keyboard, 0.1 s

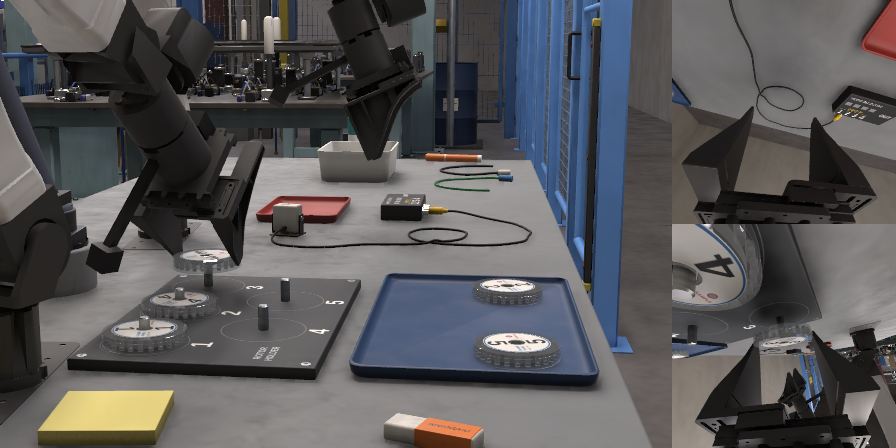R -135 207 1005, 29 71 64, -91 1 41, 69. L 47 140 1343, 37 92 -14, 13 10 99, 75. Camera 253, 0 17 98, 100 1 0

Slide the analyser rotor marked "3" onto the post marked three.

R> f2 x10
